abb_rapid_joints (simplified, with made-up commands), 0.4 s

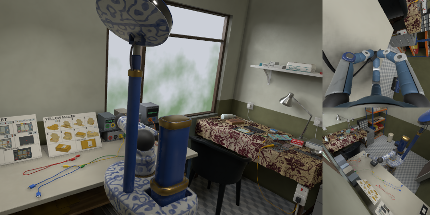R joints 4 88 -62 95 57 11 97, 334 -538 20, -22 -77 -60, -91 -6 40, 10, tips 0 -15 145, 9 5 144, -12 7 145. Torso joints 528. Base. Camera -876 666 818, 75 -61 -26, -61 -79 9
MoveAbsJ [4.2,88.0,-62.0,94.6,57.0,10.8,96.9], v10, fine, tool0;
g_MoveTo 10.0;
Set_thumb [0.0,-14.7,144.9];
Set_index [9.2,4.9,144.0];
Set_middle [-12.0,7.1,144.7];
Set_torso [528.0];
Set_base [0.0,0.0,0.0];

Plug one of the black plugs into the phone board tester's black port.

MoveAbsJ [-2.8,100.9,-69.7,94.3,59.0,12.8,107.9], v150, fine, tool0;
g_MoveTo 4.4;
Set_thumb [0.0,-11.2,143.1];
Set_index [7.7,4.4,143.4];
Set_middle [-10.5,3.4,143.5];
